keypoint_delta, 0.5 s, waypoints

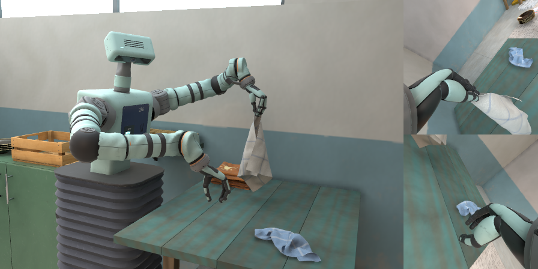R 53 388 1132, 0 100 0, 100 0 9, 23, tips 13 22 104, 18 57 106, 4 57 105. L 221 152 1466, 0 100 0, -84 0 54, 0, tips 12 -35 106, 19 -40 105, 4 -42 107. Base. Camera 1324, 0 16 99, 100 -3 0

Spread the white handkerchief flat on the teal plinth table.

R500500500496499500505499499t500500500i500501500m500500500 L471500479496500505500500495t502487496i498507497m500506497 B500500499
